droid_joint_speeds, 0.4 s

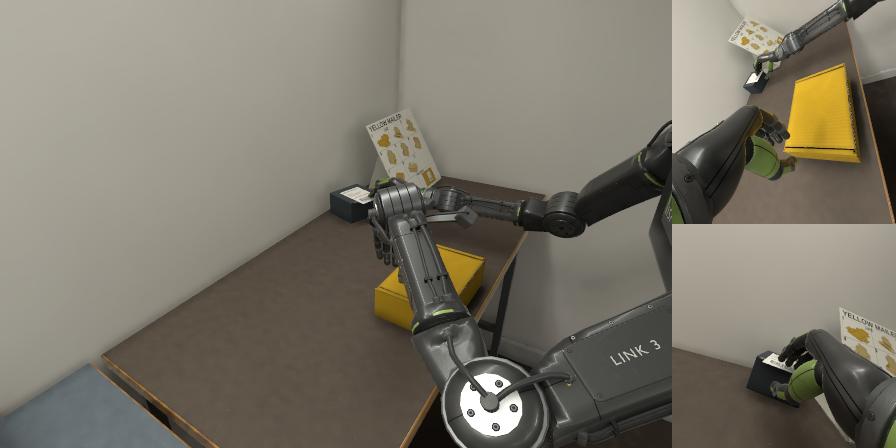R joints 32 23 -6 53 -37 8 76, 720 -382 877, 80 14 -58, 60 -26 76, 33, tips 15 22 125, 21 71 125, 5 71 125, -13 72 122, -28 74 109. L joints 58 33 -54 100 75 -70 -14, 490 46 955, 3 -7 -100, -37 93 -8, 30, tips 15 -24 124, 21 -69 125, 4 -70 125, -13 -70 122, -27 -72 109. Torso joints 427. Base. Camera 288 669 1396, 43 -78 -46, -89 -46 -4

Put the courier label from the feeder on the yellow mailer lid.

[0.21, -0.08, 0.11, -0.36, -0.03, 0.19, -0.14, 0.66, 0.000, 0.000, 0.000, 0.000, 0.000, 0.000, 0.000, 0.000, 0.000, 0.000, 0.000, 0.000, 0.000, 0.000, 0.000, 0.00, 0.00, 0.00, 0.01, 0.00, 0.00, 0.00, 0.69, 0.000, 0.000, 0.000, 0.000, 0.000, 0.000, 0.000, 0.000, 0.000, 0.000, 0.000, 0.000, 0.000, 0.000, 0.000, 0.000, 0.000, 0.000, 0.000]
